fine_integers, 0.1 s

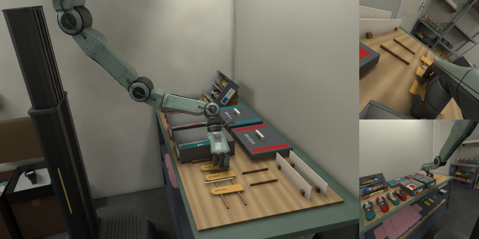R 642 -291 18, 0 -2 -100, -6 -100 2, 21, tips 22 28 129, 23 83 130, 8 53 85, -13 49 76. Base. Camera 333 -1349 767, 11 90 -41, 99 -15 -7
64206,-29086,1759,31217,-933,11,2093,2217,2797,12859,2261,8342,13012,805,5258,8543,-1313,4874,7574,0,0,0

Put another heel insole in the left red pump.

64163,-29058,1640,31223,-931,-13,1763,2210,2983,12790,2256,8041,12950,805,5258,8243,-1313,4974,7374,-14,0,5
